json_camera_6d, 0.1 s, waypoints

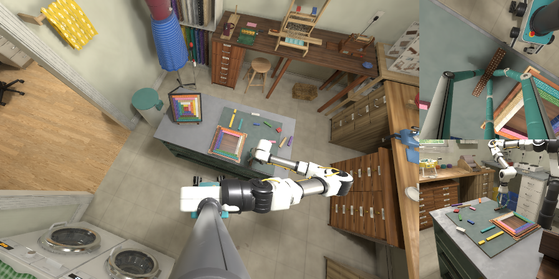R 345 150 1151, 1 36 93, -94 -30 13, 20, tips 0 -19 199, 13 9 198, -12 9 198. Base. Camera 1164, -1 -36 -93
{"arm": {"position": [0.345, 0.150, 1.151], "rotation": [-0.330, 0.881, -0.338, -0.944, -0.305, 0.128], "gripper": 0.020, "thumb": [0.000, -0.019, 0.199], "index": [0.013, 0.009, 0.198], "middle": [-0.012, 0.009, 0.198]}, "base": [0.000, 0.000, 0.000]}

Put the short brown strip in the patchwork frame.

{"arm": {"position": [0.338, 0.141, 1.134], "rotation": [-0.325, 0.883, -0.338, -0.946, -0.300, 0.127], "gripper": 0.005, "thumb": [0.000, -0.011, 0.197], "index": [0.011, 0.003, 0.197], "middle": [-0.011, 0.005, 0.197]}, "base": [0.000, 0.000, 0.001]}
